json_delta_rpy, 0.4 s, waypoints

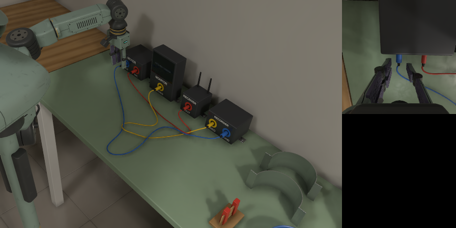R 832 36 63, 8 -3 -100, -28 -96 0, 37. Base. Camera -264 -653 915, 71 27 -65, 45 -89 12

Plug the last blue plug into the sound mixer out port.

{"arm": {"position": {"x": -65.9, "y": 21.3, "z": 63.0}, "rotation": {"roll": 0.0, "pitch": 0.1, "yaw": 0.0}, "grip": 0.34}, "base": {"forward": 0.3, "left": 0.0, "turn_left": 0.0}}
